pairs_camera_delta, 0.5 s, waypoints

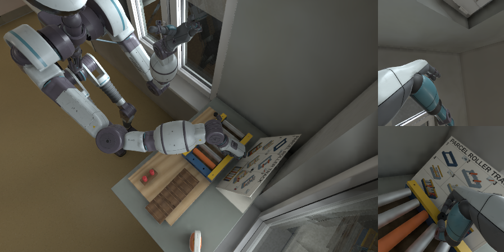R 219 151 1142, -2 49 87, 94 30 -15, 10, tips 24 36 133, 26 77 134, 9 55 79. L -55 -337 746, -25 19 -95, -96 9 27, 119, tips 21 14 152, 30 -130 154, 6 -130 154. Base. Camera 1937, 2 -49 -87

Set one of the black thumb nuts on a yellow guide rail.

R: position x=+2 y=-15 z=-21 rotation rx=+0.0 ry=-0.6 rz=-0.8 grip=+7 thumb thumb_x=+0 thumb_y=-7 thumb_z=+0 index index_x=-1 index_y=+6 index_z=+0 middle middle_x=+0 middle_y=-1 middle_z=+1 | L: position x=+1 y=+1 z=+0 thumb thumb_x=+0 thumb_y=+0 thumb_z=+0 index index_x=+0 index_y=+0 index_z=+0 middle middle_x=+0 middle_y=+0 middle_z=+0 | base forward=+0 left=+0 turn_left=+0.0
